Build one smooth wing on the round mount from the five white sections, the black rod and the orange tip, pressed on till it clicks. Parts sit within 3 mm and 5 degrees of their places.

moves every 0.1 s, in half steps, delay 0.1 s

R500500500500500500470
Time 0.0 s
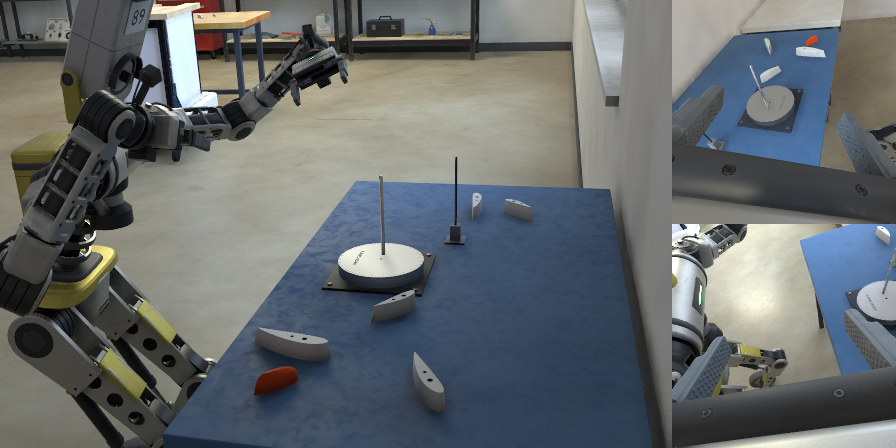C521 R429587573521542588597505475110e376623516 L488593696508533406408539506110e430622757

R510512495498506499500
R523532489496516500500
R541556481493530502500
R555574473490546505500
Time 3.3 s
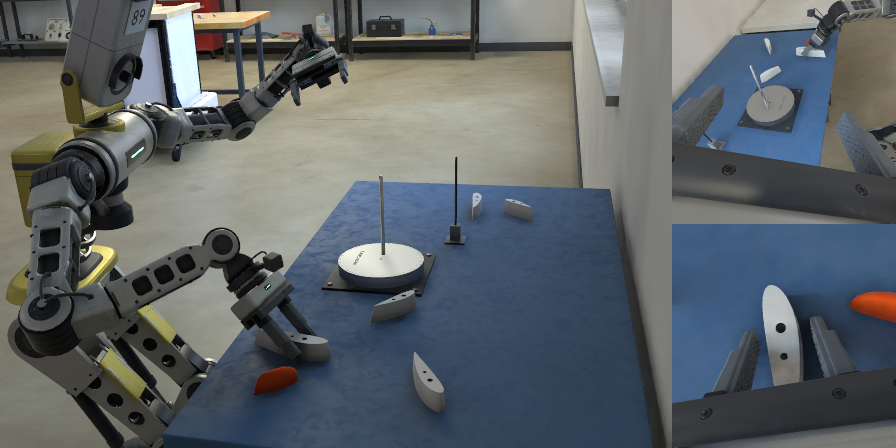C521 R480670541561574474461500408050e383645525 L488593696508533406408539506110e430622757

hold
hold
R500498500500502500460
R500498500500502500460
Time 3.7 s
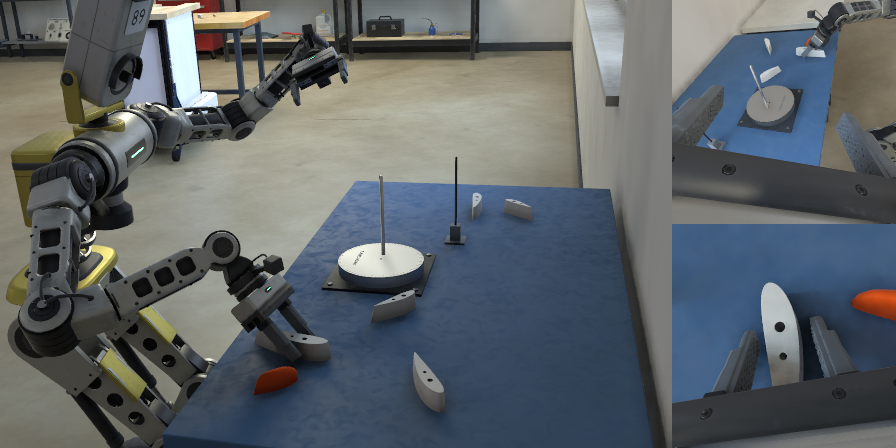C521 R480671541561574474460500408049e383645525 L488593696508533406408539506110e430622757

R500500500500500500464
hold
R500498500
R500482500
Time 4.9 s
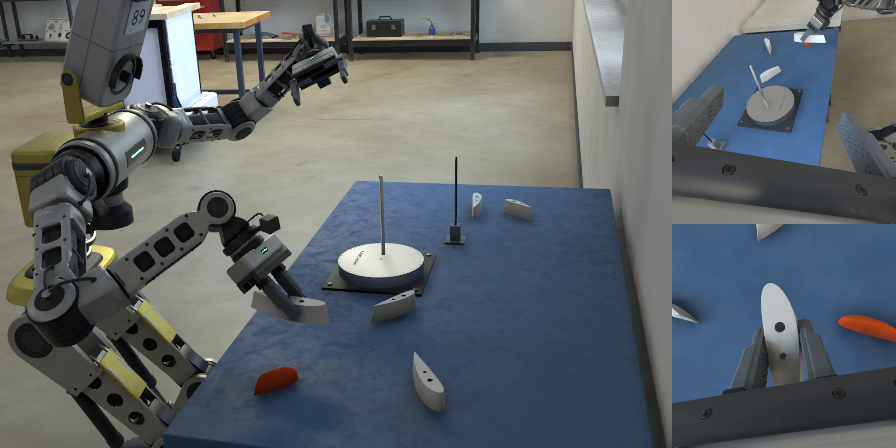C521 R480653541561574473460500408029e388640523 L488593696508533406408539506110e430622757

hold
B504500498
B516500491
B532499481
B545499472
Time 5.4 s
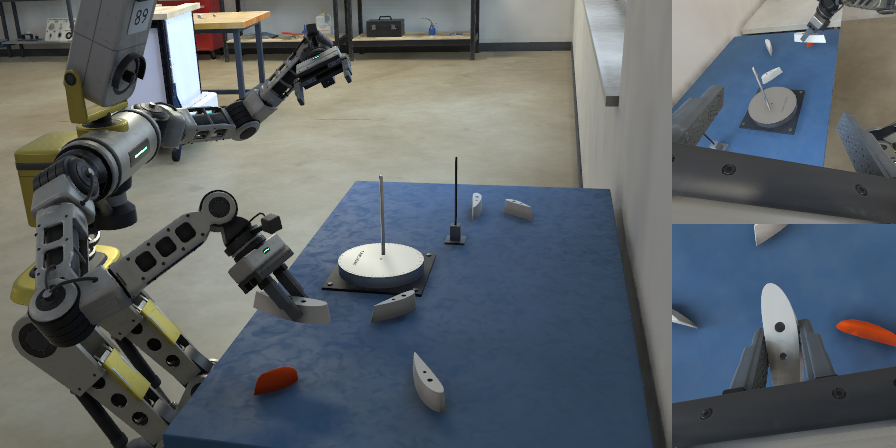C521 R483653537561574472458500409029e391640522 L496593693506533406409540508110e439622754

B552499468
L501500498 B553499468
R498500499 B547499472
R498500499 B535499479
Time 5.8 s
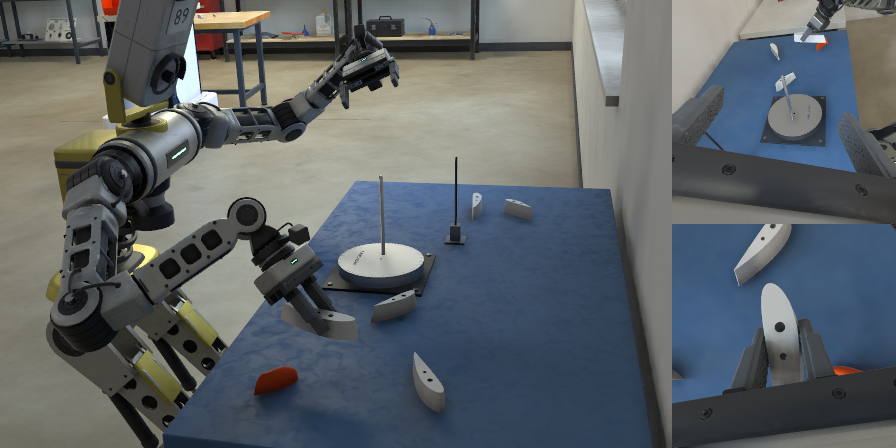C521 R495654524557575466449500414029e401640517 L522593677496533406410539517110e471622744

B518499489
R499496502 L496498505 B509500491
B513500480
R500500500 L501500498 B527499462
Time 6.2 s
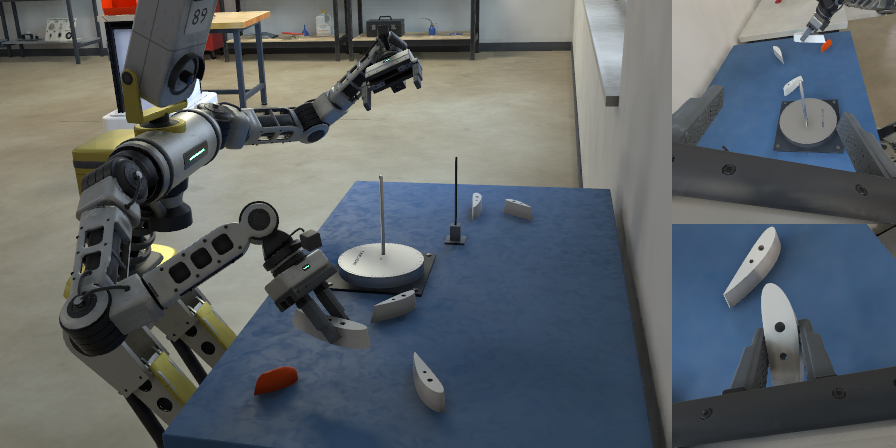C521 R496653518556574464446500416029e403640516 L529593671493533406411540521110e482622739

R501504496 B539498448
B543498444
B539498450
L499500502 B528499464
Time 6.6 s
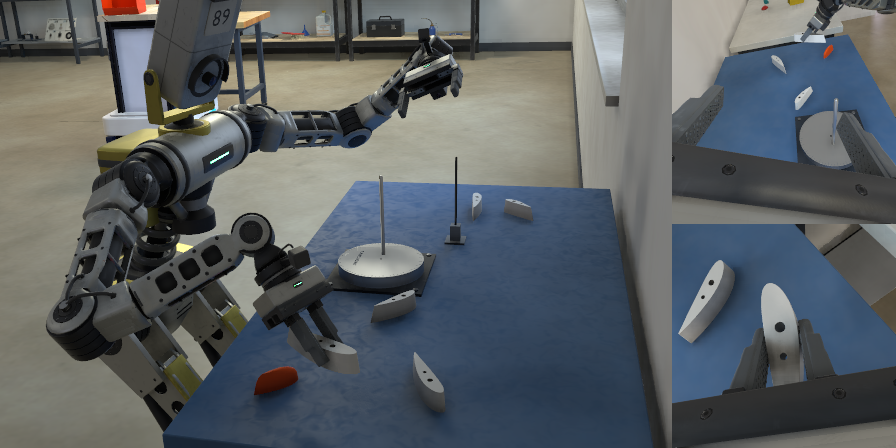C521 R492653499550575456434500425029e399640511 L549593644478533408415539535110e512622720

B513500483
R500498504 L498498506
R500496504498500499500
R500500500
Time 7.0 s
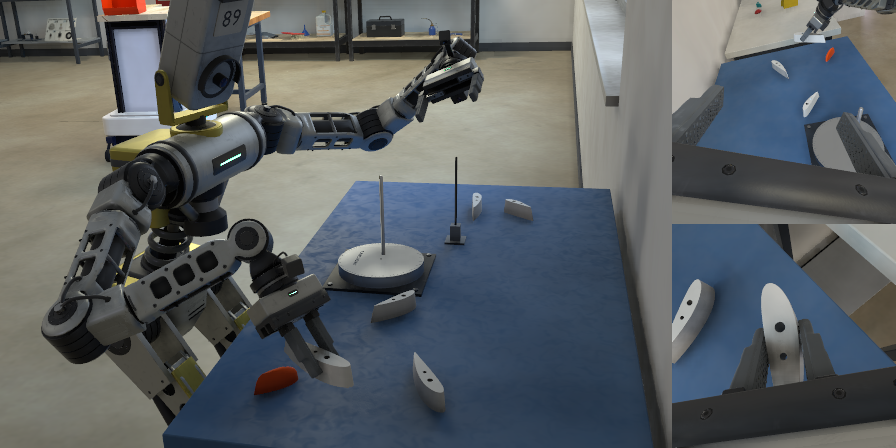C521 R491653496549574454431500427029e399640510 L552593639475533409416539537110e517622716

hold
hold
hold
hold
R505492521500494500500 L507514515504498501470
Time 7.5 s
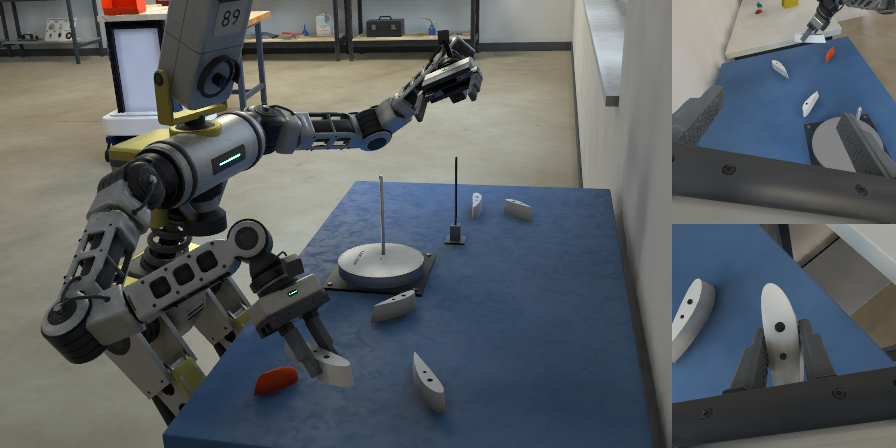C521 R491653495549574454431500427029e398640510 L552593639475533409416539537110e517622716

R512484547500484500500 L513530533508494501500
R520474578500474500500 L523548553515490501500
R528468598500464500500 L529562566521488501500
R531464612500454500500 L535574577526484503500
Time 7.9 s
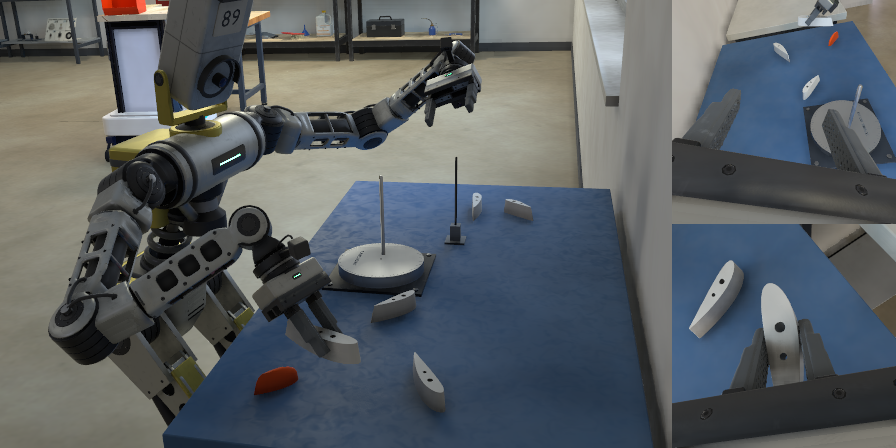C521 R495649510556574463445500416029e403641510 L556603649481542411413535535080e513622722

R533460619500448500500 L540580583530482505500
R531460623502444501500 L538580587533482504500
R529460622502440501500 L538582587537482505500
R528462619500438500500 L537580589538482506500
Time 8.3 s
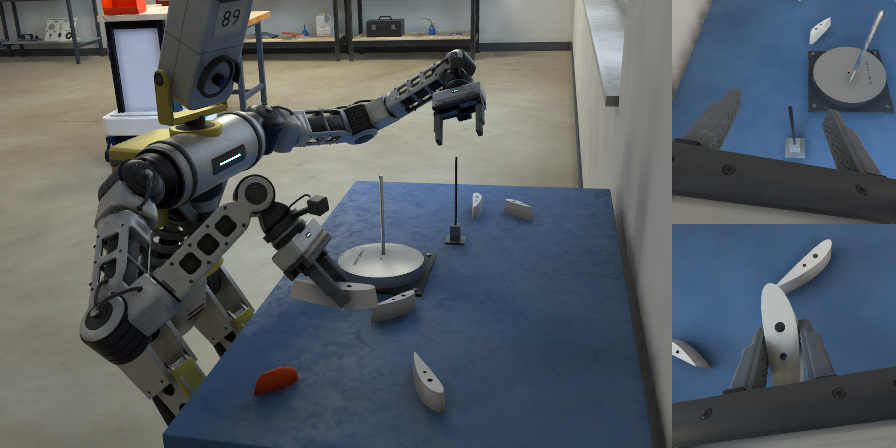C521 R502640536566574489483500401029e416642511 L564620667490561422408524530080e508620728

R527462617501438498500 L537580589538482506500
R525464616503438499500 L536580588538482508500
R524464613502438501500 L536580588538484508500
R524462613502438501500 L535580590535486509500
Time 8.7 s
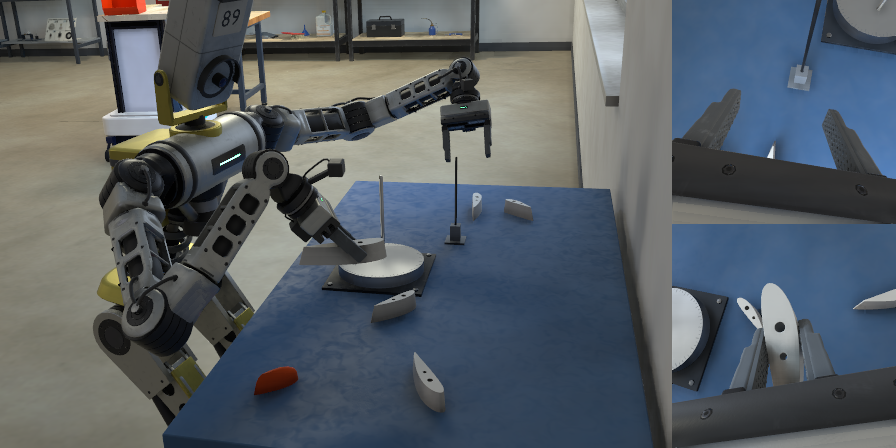C521 R507632561564574519529500404029e432640515 L572637687495580440403511523080e508619729

R521462615502438501500e588488539 L536578588531488507500
R519462614500438500500e588486545 L532572580528490506500
R519462614501440498500 L529564572523494506500
R521460617503440499500 L522550555516496504500
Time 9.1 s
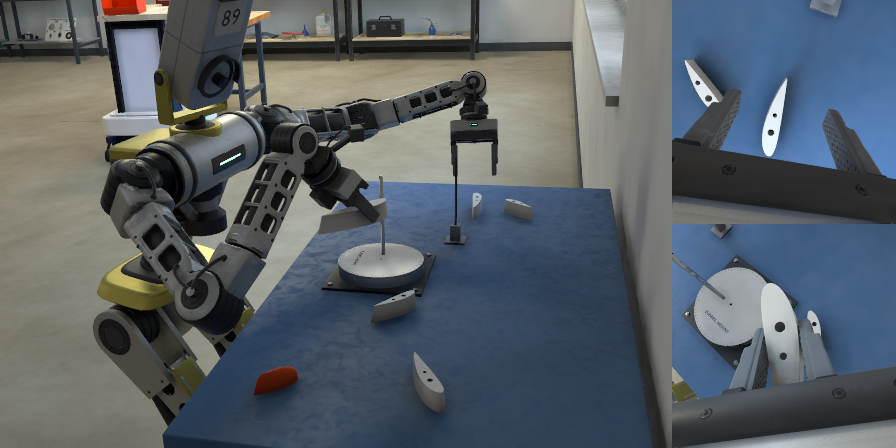C521 R511624586549574546568500427029e451636524 L579652704494590457401501517080e512619724

R520460618502442501500 L516534538508498501500
R517462620500444500500 L510518519
R518466618501448498500
R520484608503456499500e557476581
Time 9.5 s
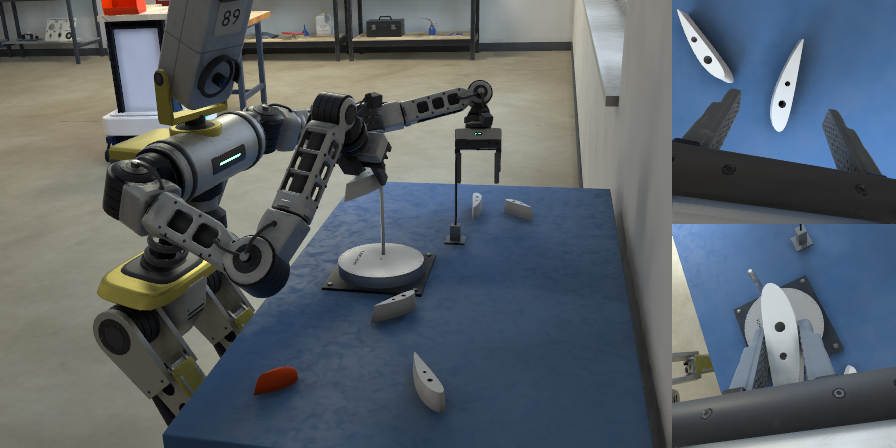C521 R516616614523574563594501465029e468627540 L581657709493592460401500516080e514618722

R518502596502466501500 L500498500
R514514571500480500500
R510516547501490498500
R505512521
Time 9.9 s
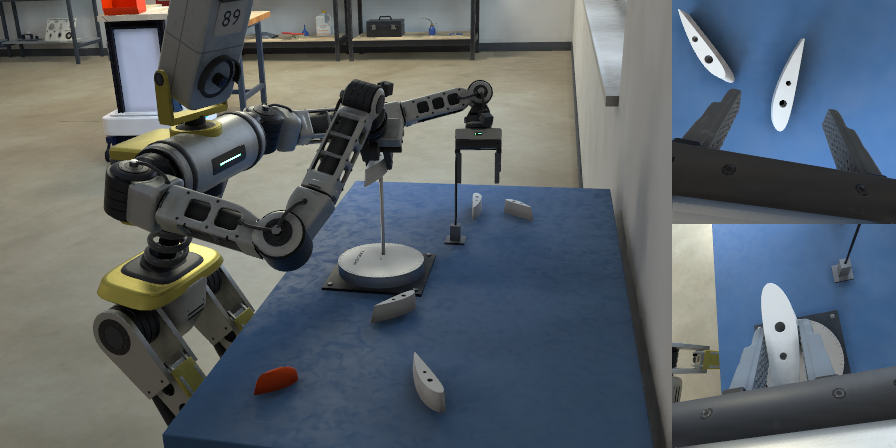C521 R518618627514574566598501479029e474625552 L581657710494592460401500516080e514618722

hold
R500500500500500500500
hold
hold
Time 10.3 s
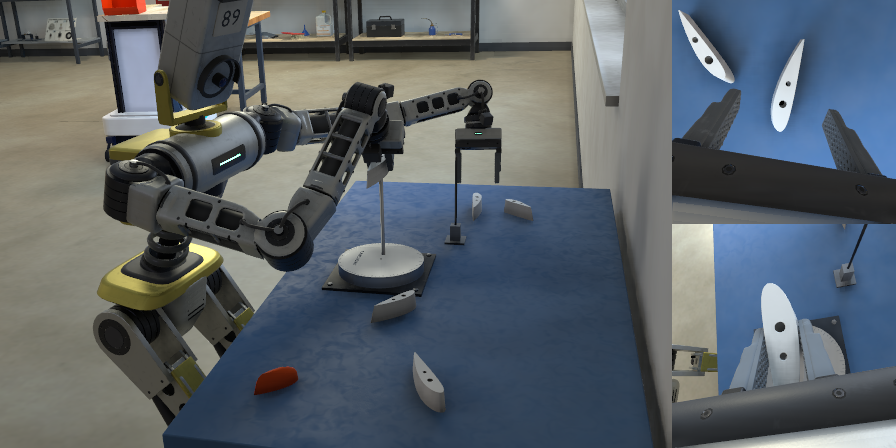C521 R518619628513574566598500479029e474626552 L581657710494592460401500516080e514618722

R499500497
R500502496499500502500
R500504496
R501506498
R500510500
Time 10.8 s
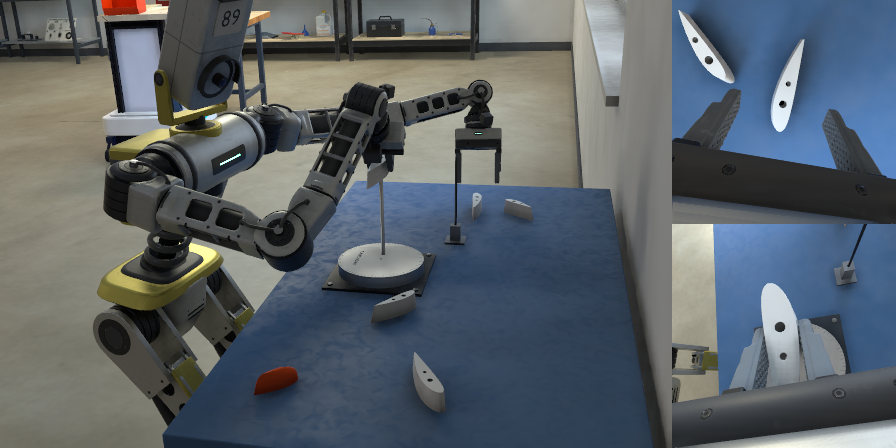C521 R518619628513574566598501479029e474626552 L581657709494592460401500516080e514618722

R500512500
R500512500
R500516500
R502532501
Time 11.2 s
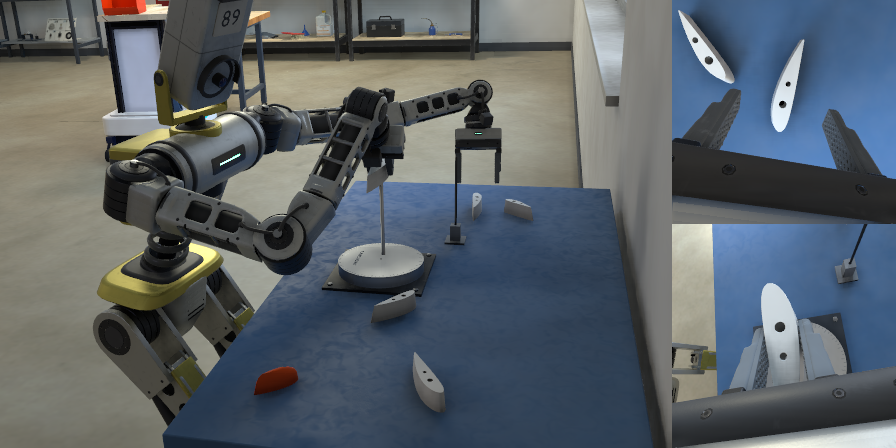C521 R518622628513574566598501480029e474628551 L581657709494592460401500516080e514618722

R502544501
R502560501
R502572501
R502580501e475554497
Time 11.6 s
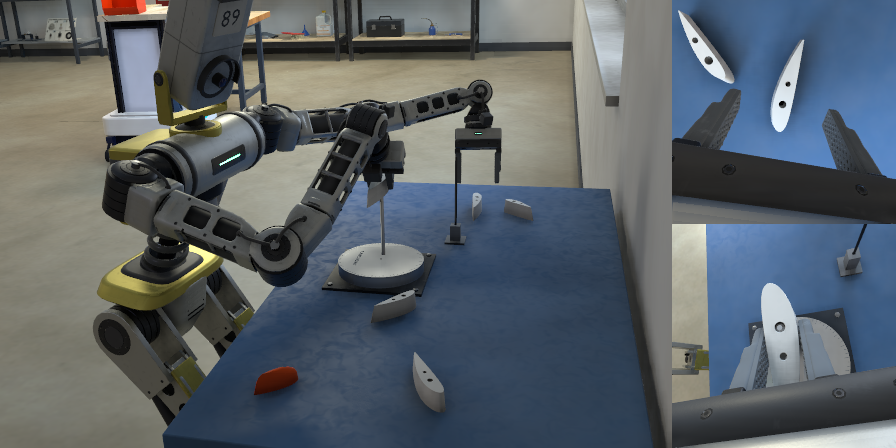C521 R518632628513574566598501480029e470636550 L581657709494592460401500516080e514618722

R502580501
R502582501
R502580501
R502576501
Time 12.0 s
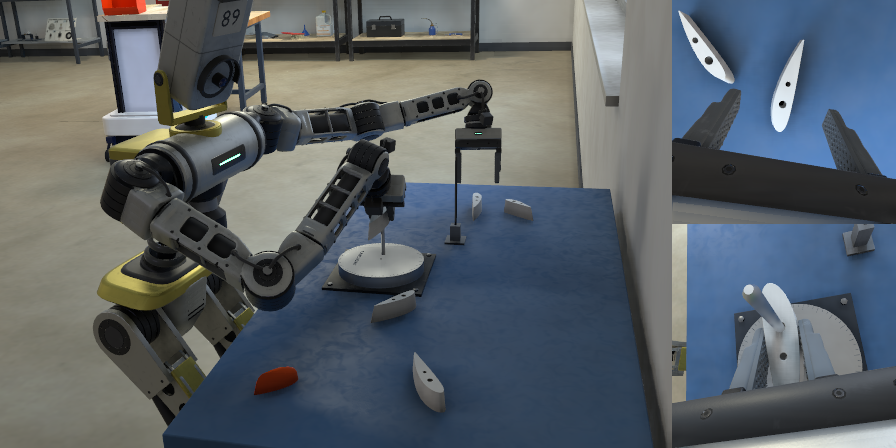C521 R518649628513574566598501480029e465646549 L581657709494592460401500516080e514618722

R503568499
R502554501
R502536501
R502518501
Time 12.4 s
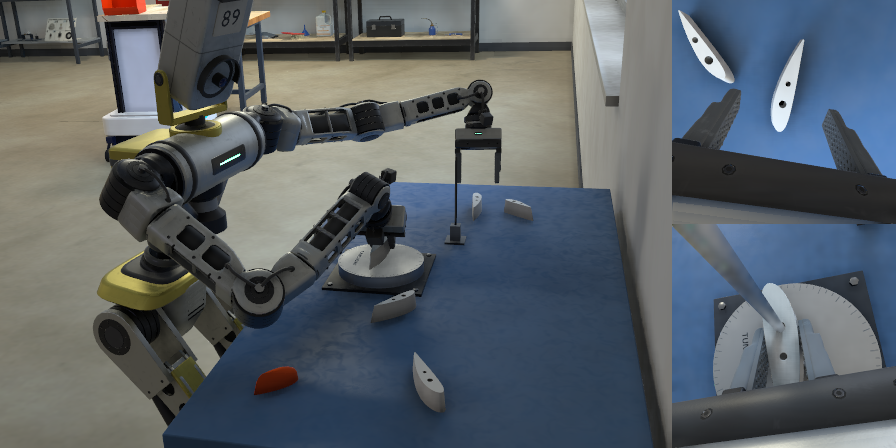C521 R518662628513574566598501480029e461651548 L581657709494592460401500516080e514618722

hold
hold
R502504501500500500524
hold
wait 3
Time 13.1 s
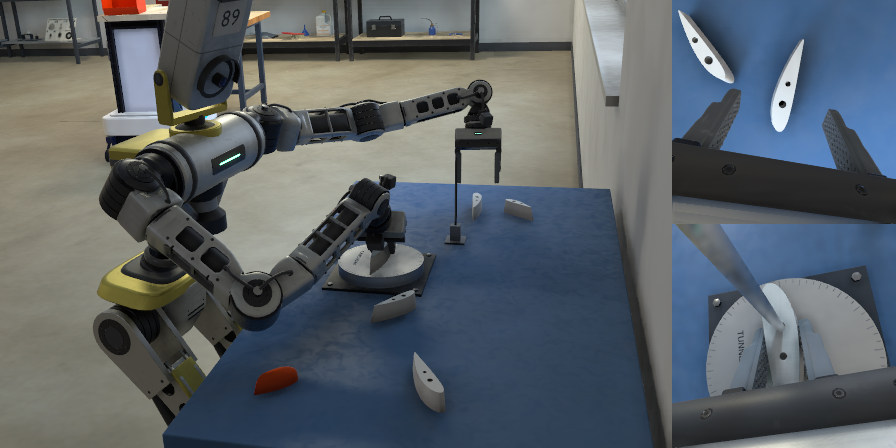C521 R518663628513574566598501480029e461651548 L581657709494592460401500516080e514618722

hold
hold
hold
R499490491 L500510500
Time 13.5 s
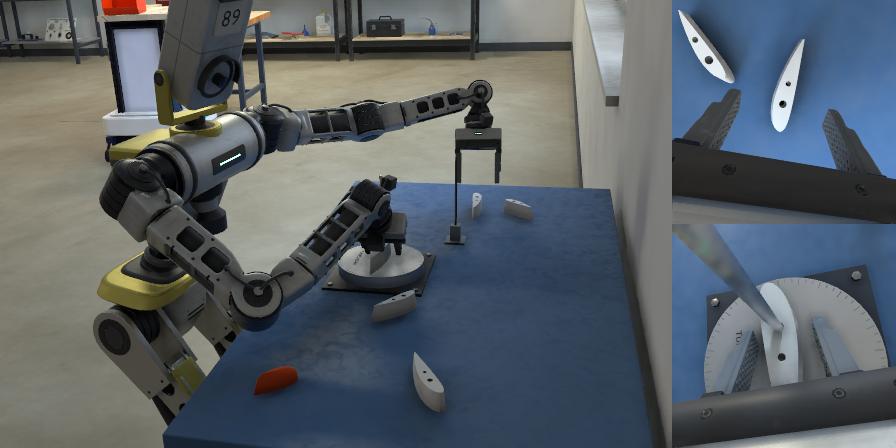C521 R518664628513574566598501480053e461651549 L581657709494592460401500516080e514618722

R496474477 L500526500
R495456456498510499500 L499542502500500500465
R497442435497526501500e487484461 L499552504
R505442419495540502527 L499548504
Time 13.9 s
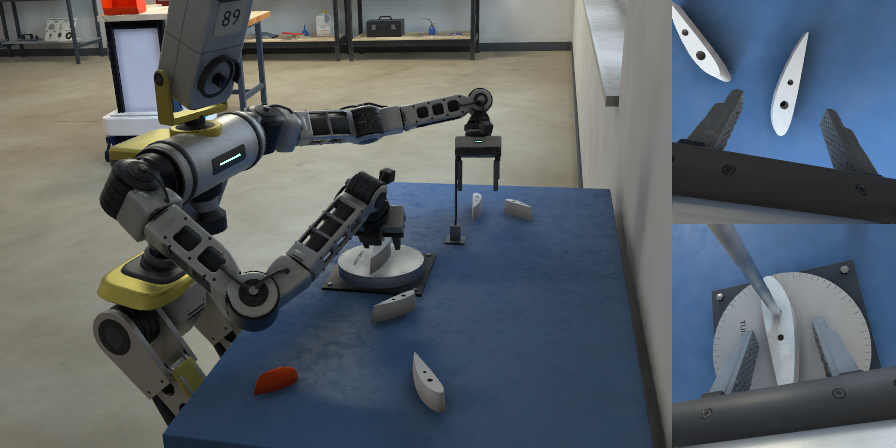C521 R518655619519575564596501471053e459649543 L581665710493592460401500516046e513621722

R512450411495552502500 L499538502
R515462407495558502500 L499526502
R516472410495560502500 L499518502
R516482412494560504500 L502508501502500501460
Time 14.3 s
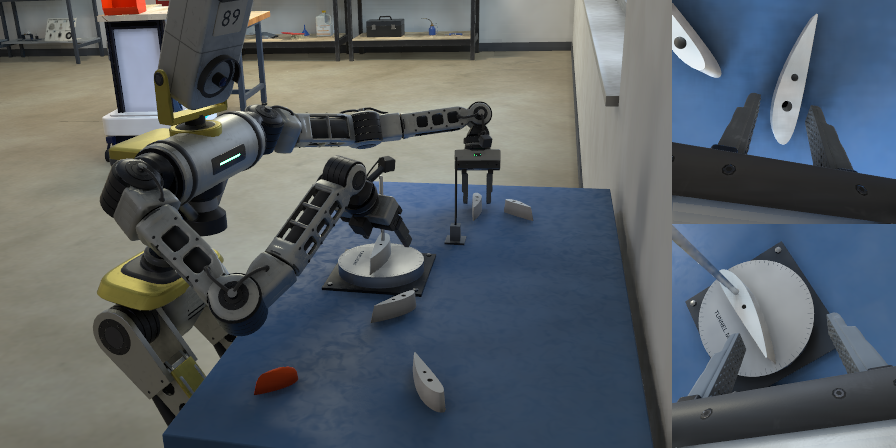C521 R521647600541578548576500435080e454644533 L580671710494592460401500516045e513623722

R515490414496560505500 L500504500502500501460
R512498415498560506500e484496481 L500500500500500500476
R512502417496560505500e486498486
R511504419496560505500
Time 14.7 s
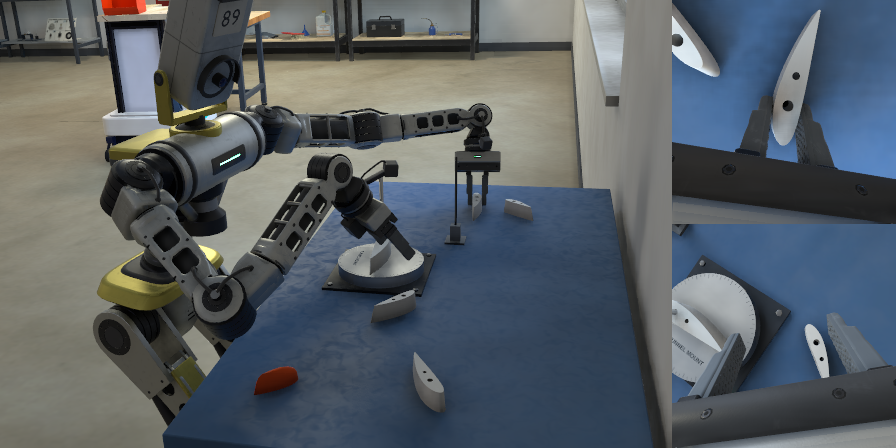C521 R523646581554580525540501408080e450643528 L581672710493592461401500516023e513623721

R509506418498560506500
R507510419500562506500 L500488500
R506512421500562506500e498486489 L500466500
R506512421500560506500e498472482 L500450500
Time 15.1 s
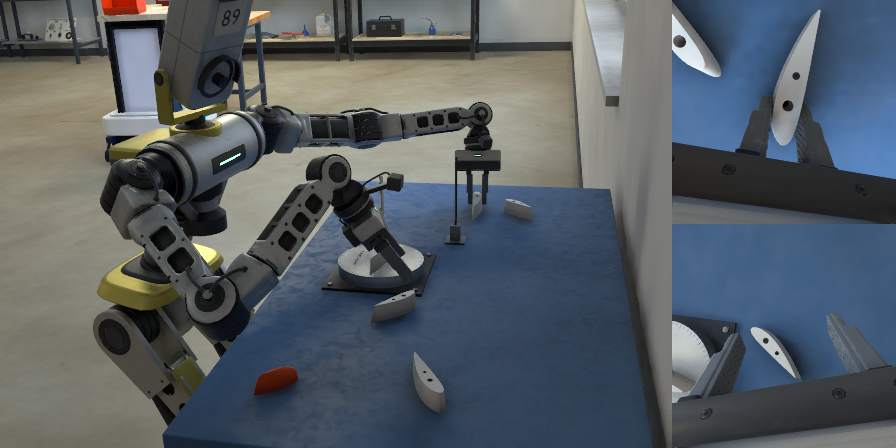C521 R525647564556583499496501400080e448641525 L581669710493592461401500516023e513622722

R505512419500560506500e496458475 L500448500
R504514420500560506500e498454476 L500460500
R504514420502560507500e499454478 L500480500
R503514418502560505500e503460486
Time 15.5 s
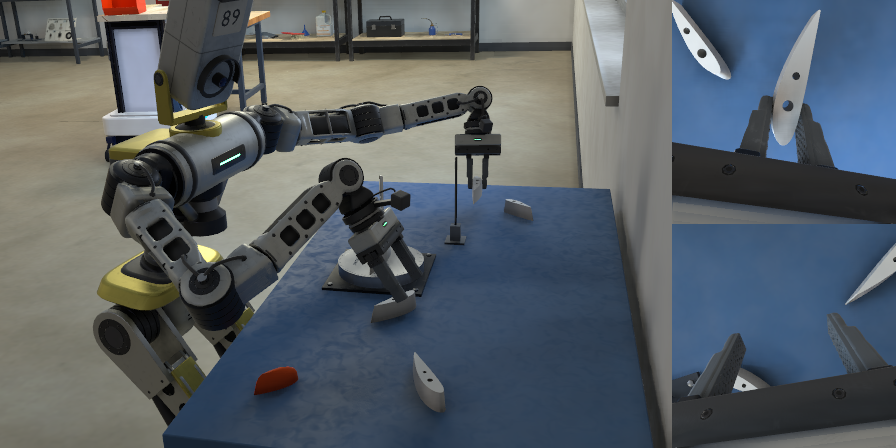C521 R526650547546585476453500412080e448632520 L581660710493592461401500516023e513619722

R502514415502560505500e502462488
R502516413503560503500e505470493
R503514412505560504500e508470496
R502516409505558504500e512478502
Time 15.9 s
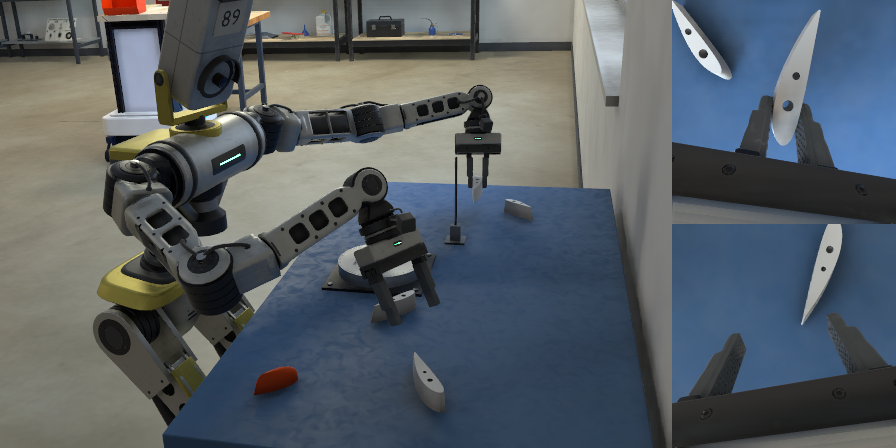C521 R527654528528588461419500441080e449625519 L581660710493592461401500516023e513619722

R503516407503554503500e509484503
R504516416504544501500e511492506
R503510435502528501500
R502506460500514500500
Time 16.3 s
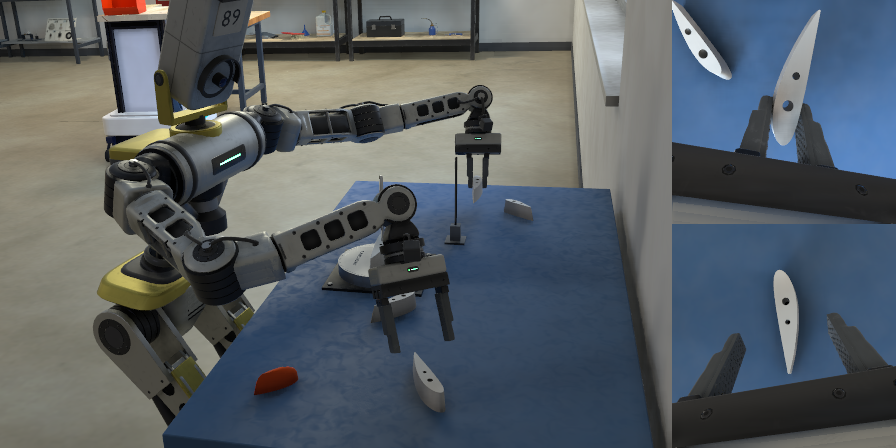C521 R527657510513589457405500470080e451623520 L581660710493592461401500516023e513619722

R502502484
R501500496
hold
hold
R501518496
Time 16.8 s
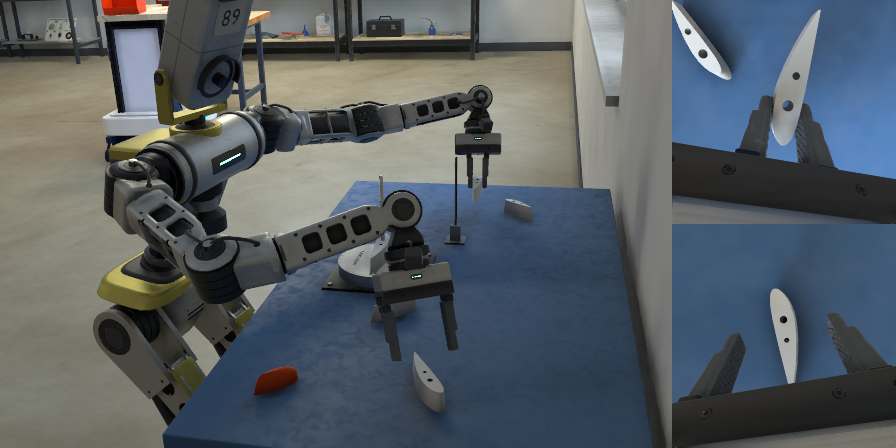C521 R528657508513589456404500472080e451623520 L581660710493592461401500516023e513619722

R504536495500500500468
R505550491
R505550491
R503544493
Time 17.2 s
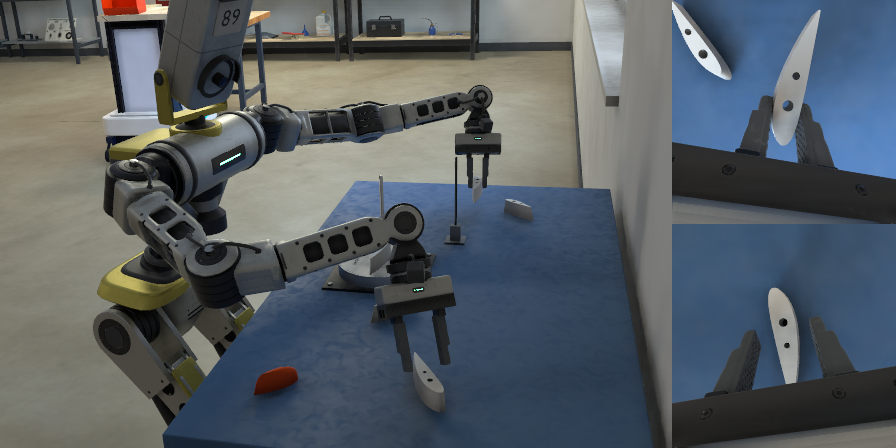C521 R529665507512589456404500472048e451626521 L581660710493592461401500516023e513619722

R502534494
R501520496
R501512498
hold
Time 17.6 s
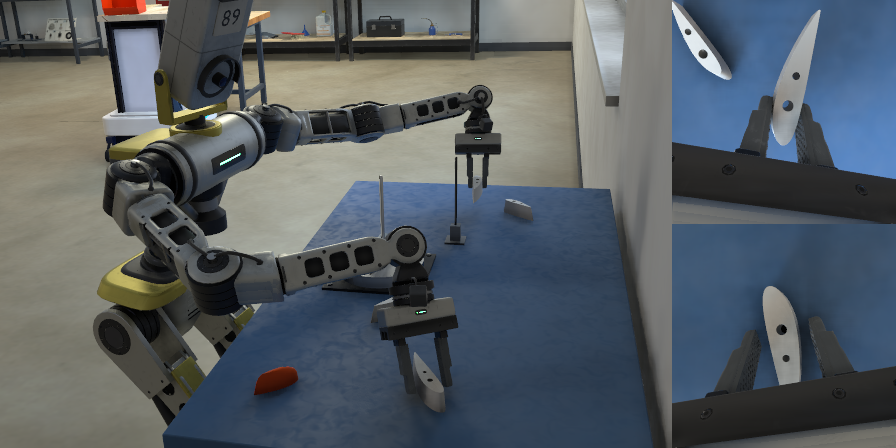C521 R529671506513589456404500472048e451628521 L581660710493592461401500516023e513619722

R500502500
R500500500500500500460
R500500500500500500460
R500500500500500500460
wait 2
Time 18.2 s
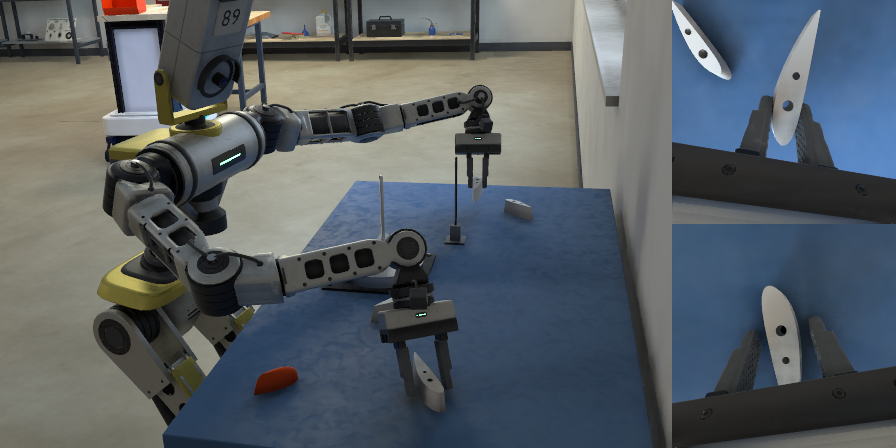C521 R529672506513589456404500472040e451629521 L581660710493592461401500516023e513619722

R500500500500500500460
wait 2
R500496500
R499476502
R500456500
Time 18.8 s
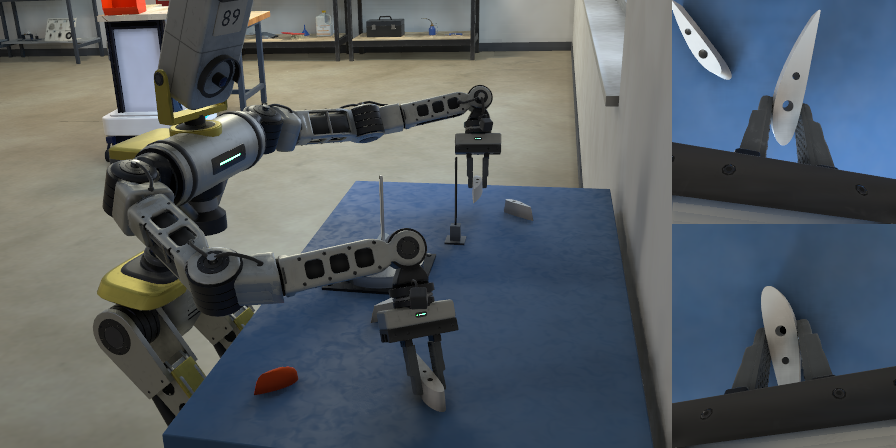C521 R529670506513589456404500472026e451628521 L581660710493592461401500516023e513619722

R500446500
R500452500
R500470500
hold
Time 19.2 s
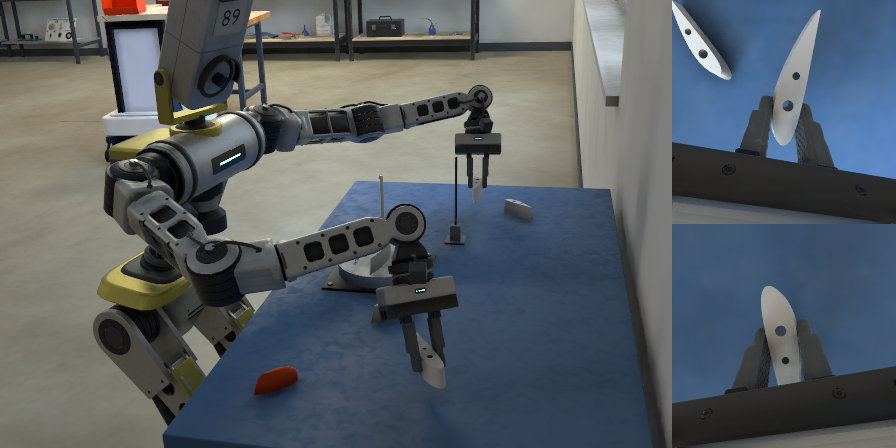C521 R529660506513589456404500472026e451624520 L581660710493592461401500516023e513619722

hold
hold
R498490523500490500500
R497478548500478500500
R498466574500464500500
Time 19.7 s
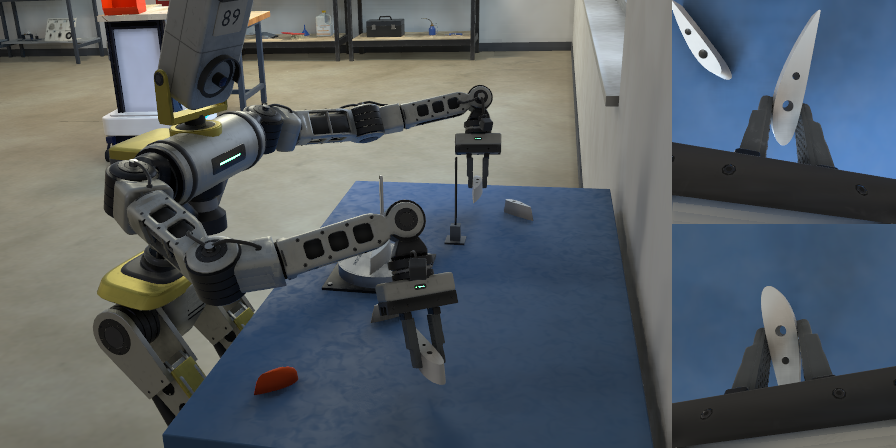C521 R529659509515589457406500467026e451623519 L581660710493592461401500516023e513619722

R497460593500450500500
R497458601500442500500
R497458601502438501500
R497458599502436501500
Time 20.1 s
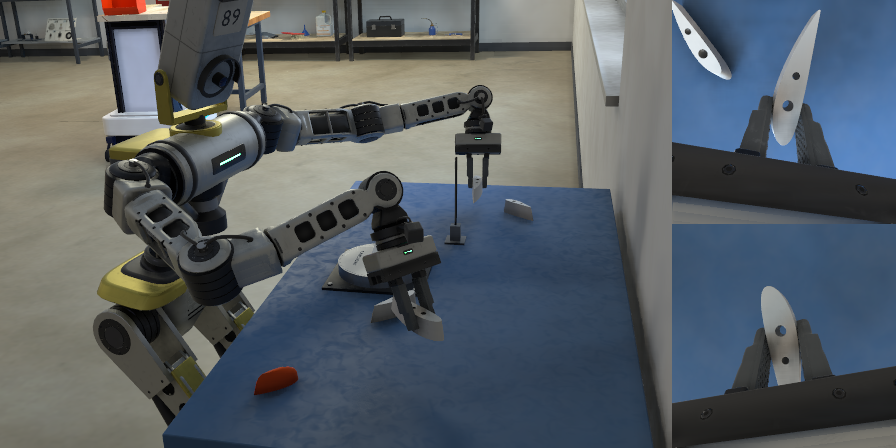C521 R528650528530589465424500435026e449622518 L581660710493592461401500516023e513619722

R497460595500436500500
R496462590500436500500
R496464590500436500500
R497464588500436500500
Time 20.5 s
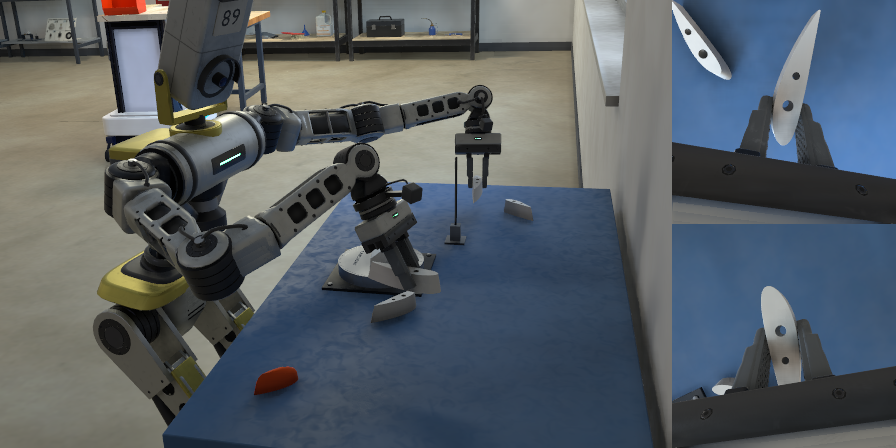C521 R527642548542589482462500407026e450619518 L581660710493592461401500516023e513619722

R495464588500438500500
R494466585500438500500
R491466586500436500500
R491464586502436501500
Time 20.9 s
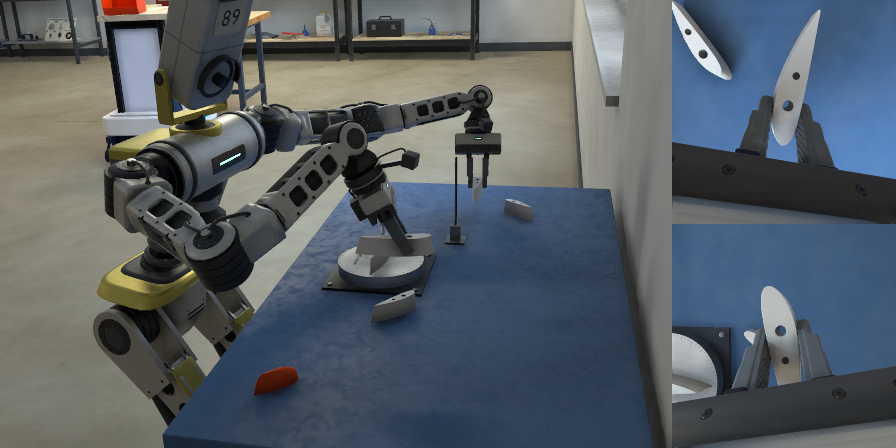C521 R526635567546589503508499400026e454617521 L581660710493592461401500516023e513619722

R491464586502438501500
R491464586500438500500
R489464588501436498500
R487462591501436498500
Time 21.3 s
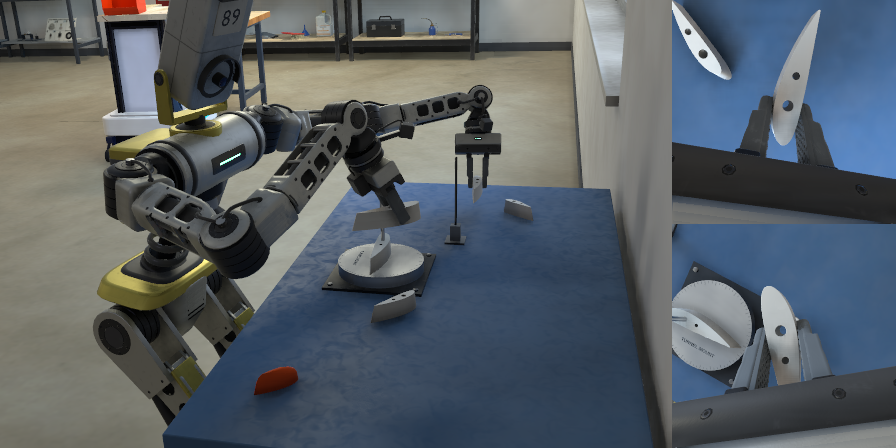C521 R524627586539589523553499415026e461613527 L581660710493592461401500516023e513619722

R486460595500436500500
R486460600500438500500
R485462603500438500500
R484478605500444500500
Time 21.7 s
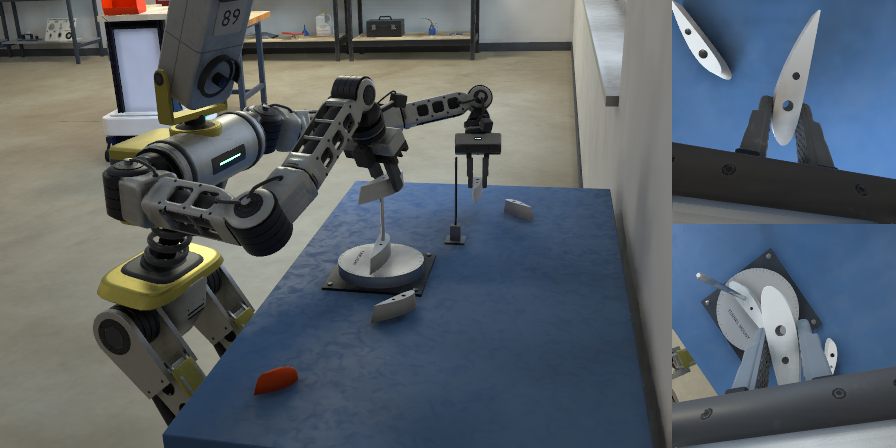C521 R521619607525589539586499448026e470608540 L581660710493592461401500516023e513619722

R486498600503452499500
R490512578503468499500
R494516551500482500500
R497510525500492500500
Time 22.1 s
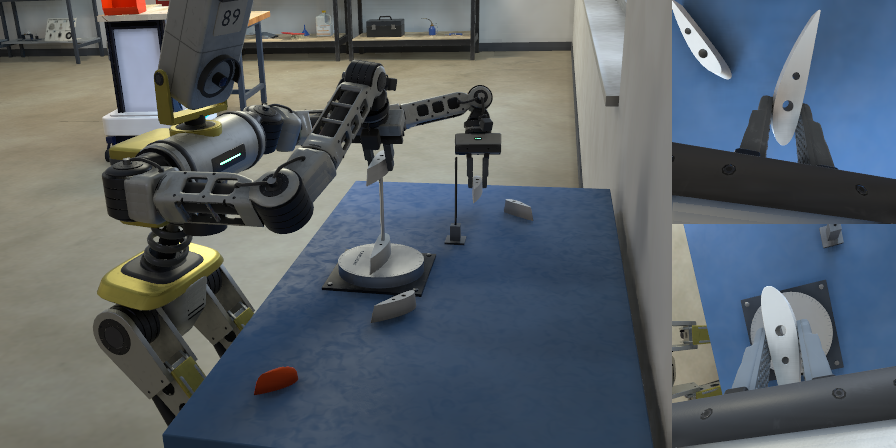C521 R518618625512589545597499477026e476607551 L581660710493592461401500516023e513619722

R499504508
hold
hold
R501502498
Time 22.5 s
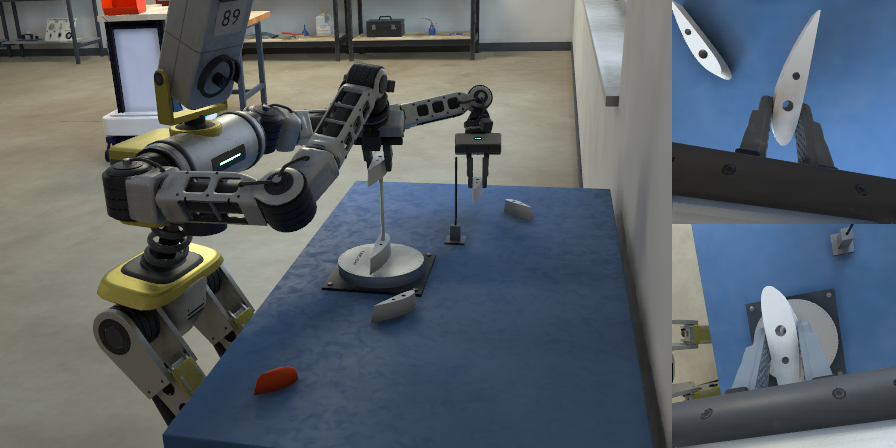C521 R518619627511588545598499479026e476608552 L581660710493592461401500516023e513619722

R501506498498500499500
R501510498
R500512500
R500514500
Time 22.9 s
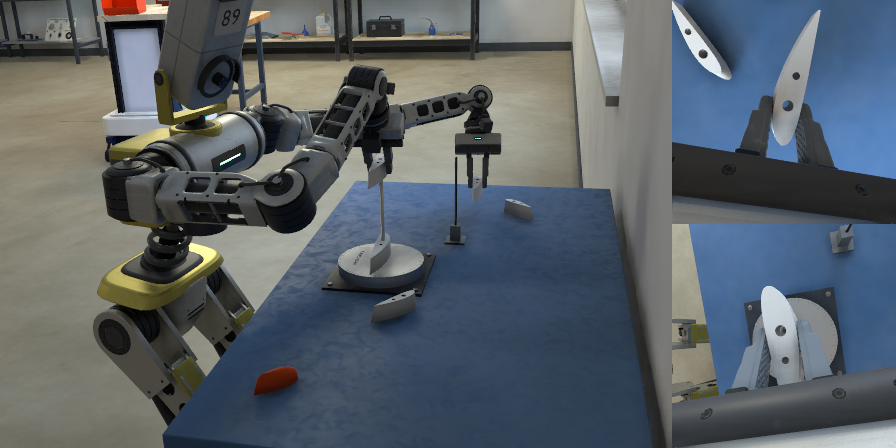C521 R518621627511589545598499479026e476608551 L581660710493592461401500516023e513619722

R501516498e500516500
R500530500
R500544500
R500562500
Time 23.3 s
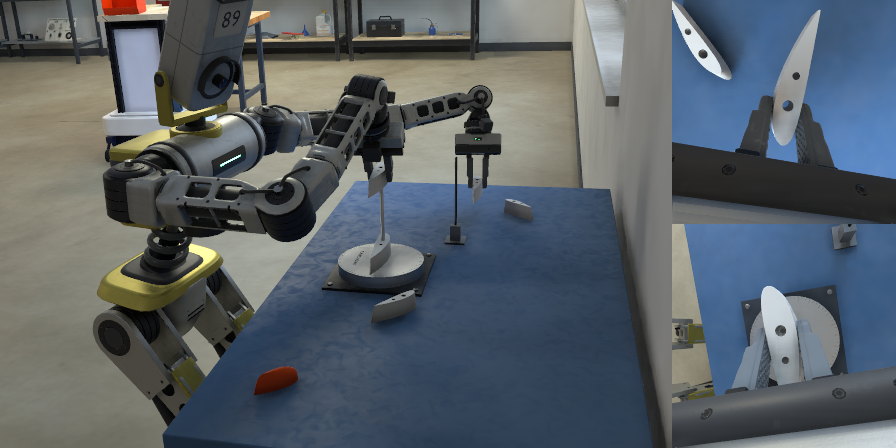C521 R518627627511589545598499479026e476613550 L581660710493592461401500516023e514619722

R500574500
R500578500
R500578500
R500576500
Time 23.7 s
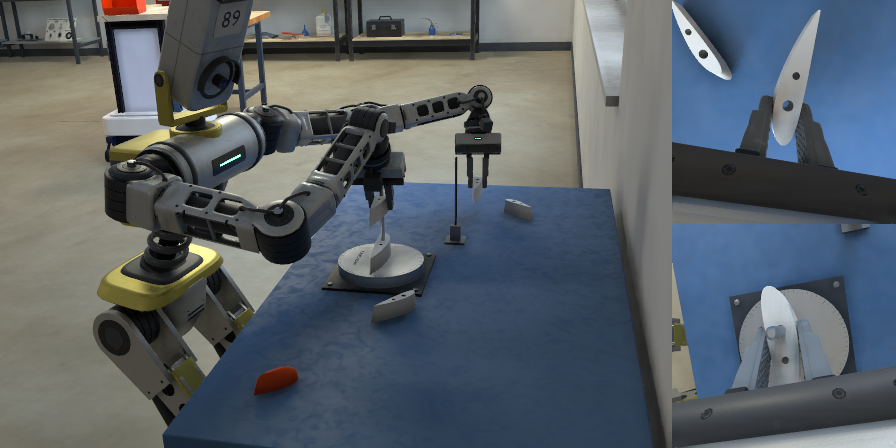C521 R518644627511589545598499479026e474623548 L581660710493592461401500516023e514619722

R500570500
R500554500
R500536500
R500518500
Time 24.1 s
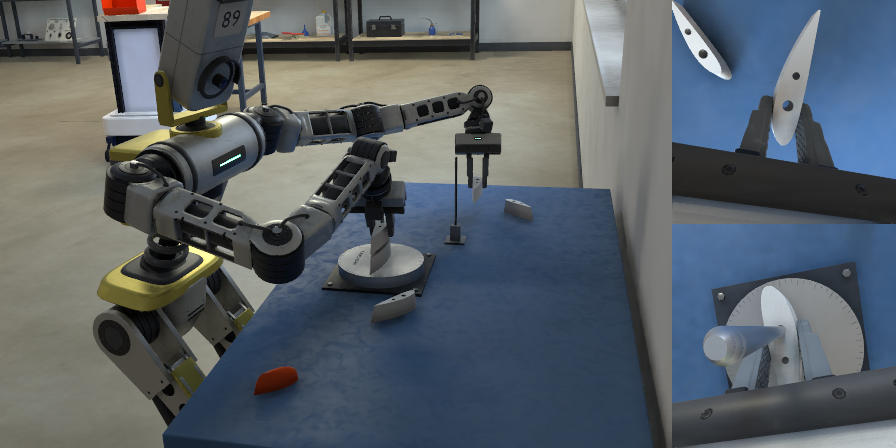C521 R518656627511589545598499479026e471629547 L581660710493592461401500516023e514619722

hold
hold
R500502500500502500524
hold
R500502500500500500500
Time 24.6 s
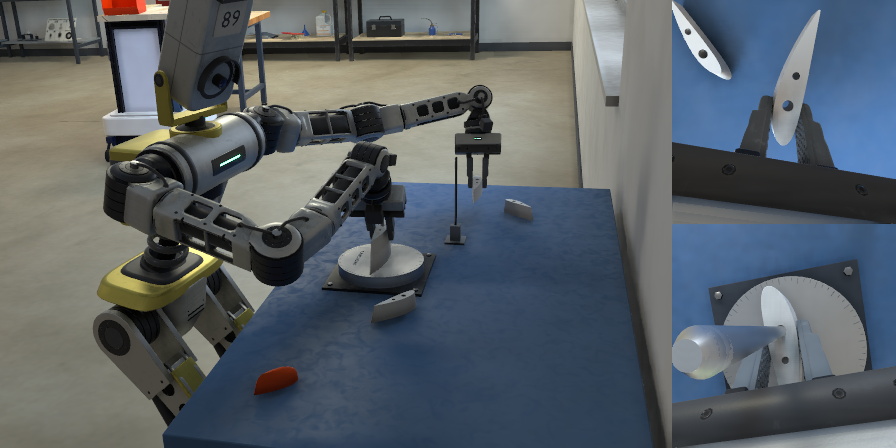C521 R518656627511589545598498478048e471629547 L581660710493592461401500516023e514620722

hold
R501496498 L497498497
R498478489 L485488490
R496458475500502500500 L469476480
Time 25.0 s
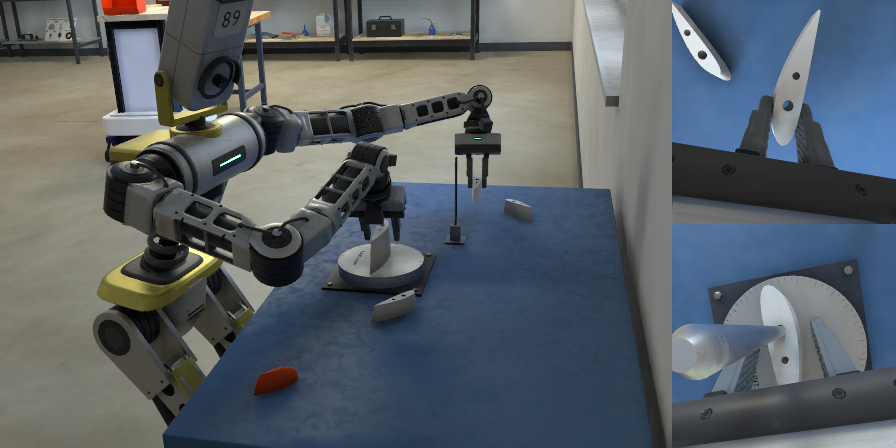C521 R518655626511589545598499479050e471629546 L579660709493592461401500516023e512620724

R496442454497512501500 L448460468
R497438428497522503530 L431450455
R505454401495536502500e470480444 L421442447
R512482383495548502500 L417438443497502501500
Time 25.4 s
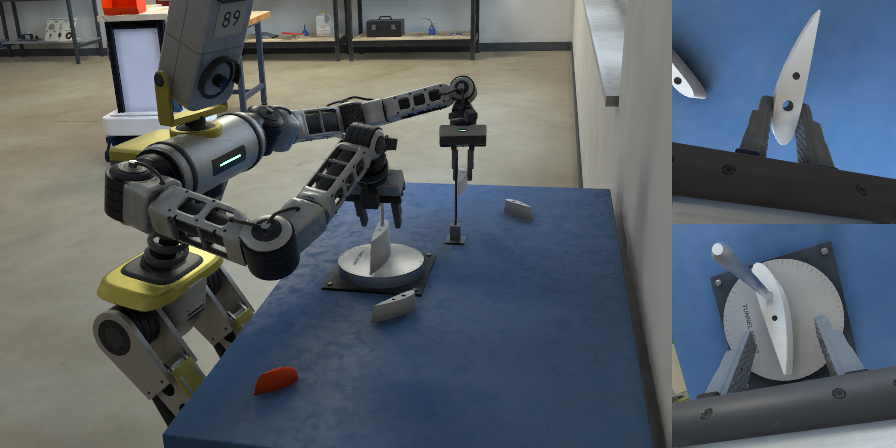C521 R518643612517590540593499463080e468623537 L566650701494592461401500516023e501617735

R514516377494554504500 L415438443
R512538381493554506500 L413438440499502502500
R511550391493548506500 L417438435499502502500
R508554405496540505500 L423438431
